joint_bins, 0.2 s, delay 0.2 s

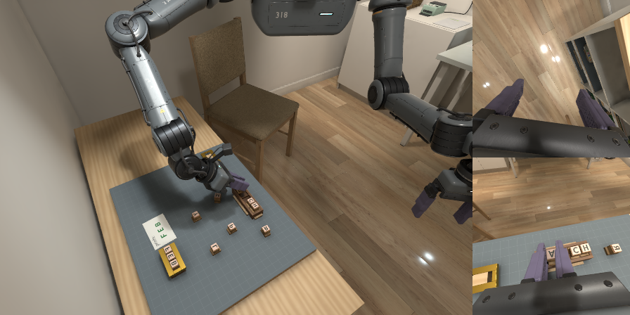R joints 74 49 -110 81 -42 40 -172, 445 -200 83, -23 70 -67, 89 43 15, 18. L joints 29 2 2 79 25 -106 146, 593 287 134, 8 -10 -99, -13 -99 9, 94. Torso joints 614. Base. Camera 972 -208 710, -71 -1 -70, 0 100 -2

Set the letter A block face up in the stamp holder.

129 125 125 126 130 131 128 0 128 128 128 128 128 128 128 255 128 128 128 128
